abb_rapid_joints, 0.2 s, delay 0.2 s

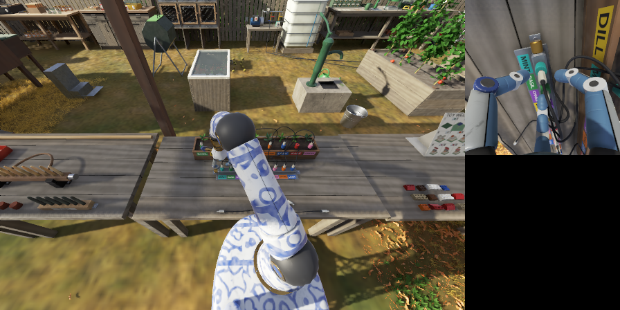R joints -33 48 -12 91 9 40 59, 539 209 101, 5 -2 -100, 76 -65 5, 43, tips 0 -30 147, 25 14 147, -26 15 146. Torso joints 587. Base. Head 0 51. Camera 17 150 825, 63 0 -78, 0 -100 0
MoveAbsJ [-33.0,47.6,-11.6,91.3,9.4,40.0,58.9], vmax, fine, tool0;
g_MoveTo 42.9;
Set_thumb [0.0,-29.8,146.6];
Set_index [25.2,14.3,146.7];
Set_middle [-25.5,14.8,146.4];
Set_torso [586.7];
Set_base [0.0,0.0,0.0];
Set_head [-0.3,51.2];

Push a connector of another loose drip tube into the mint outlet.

MoveAbsJ [-30.4,48.2,-10.0,89.4,10.9,42.9,57.3], vmax, fine, tool0;
g_MoveTo 43.4;
Set_thumb [0.0,-29.7,146.6];
Set_index [25.6,14.5,146.7];
Set_middle [-26.1,15.2,146.5];
Set_base [0.1,0.1,0.0];
Set_head [-0.2,51.1];
